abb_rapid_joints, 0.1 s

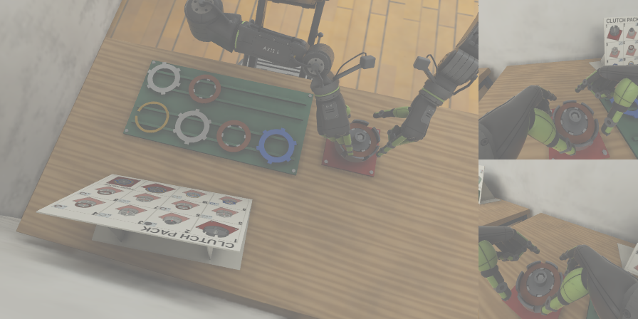R joints 86 -8 -88 74 52 -55 91, 502 263 103, -7 50 -86, 98 19 3, 67, tips 15 -9 124, 15 102 125, 6 43 73, -10 41 62, -22 40 57. L joints 70 87 -74 110 91 -37 43, 483 340 101, 12 -55 -83, -98 -18 -2, 67, tips 15 9 124, 15 -102 125, 6 -43 74, -10 -40 66, -21 -39 60. Torso joints 379. Base. Camera 873 87 881, -29 -11 -95, -25 97 -3
T_ROB_R: MoveAbsJ [86.3,-7.8,-88.5,73.8,52.2,-54.8,91.2], vmax, fine, tool0;
T_ROB_R: g_MoveTo 66.7;
T_ROB_R: Set_thumb [14.6,-9.2,123.9];
T_ROB_R: Set_index [15.4,101.5,125.1];
T_ROB_R: Set_middle [6.0,43.5,73.3];
T_ROB_R: Set_ring [-9.9,41.3,62.5];
T_ROB_R: Set_little [-22.1,40.2,56.5];
T_ROB_L: MoveAbsJ [70.4,86.9,-74.5,110.1,90.8,-36.9,42.9], vmax, fine, tool0;
T_ROB_L: g_MoveTo 67.0;
T_ROB_L: Set_thumb [14.9,9.1,123.9];
T_ROB_L: Set_index [14.5,-102.3,124.8];
T_ROB_L: Set_middle [6.3,-43.5,74.3];
T_ROB_L: Set_ring [-9.6,-40.3,66.1];
T_ROB_L: Set_little [-21.1,-39.4,59.8];
Set_torso [378.7];
Set_base [0.0,0.0,0.0];

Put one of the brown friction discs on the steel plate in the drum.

T_ROB_R: MoveAbsJ [86.5,-8.7,-88.9,74.4,51.2,-57.2,93.7], vmax, fine, tool0;
T_ROB_R: g_MoveTo 67.2;
T_ROB_R: Set_thumb [13.9,-9.0,124.4];
T_ROB_R: Set_index [15.7,102.7,124.6];
T_ROB_R: Set_middle [6.0,43.5,74.1];
T_ROB_R: Set_ring [-9.9,41.3,64.5];
T_ROB_R: Set_little [-22.1,40.2,58.5];
T_ROB_L: MoveAbsJ [70.2,86.7,-74.3,108.1,95.2,-37.2,37.4], vmax, fine, tool0;
T_ROB_L: g_MoveTo 67.6;
T_ROB_L: Set_thumb [15.0,9.2,123.8];
T_ROB_L: Set_index [14.6,-102.5,124.8];
T_ROB_L: Set_middle [6.3,-43.5,74.4];
T_ROB_L: Set_ring [-9.6,-40.5,66.1];
T_ROB_L: Set_little [-20.9,-39.4,59.9];
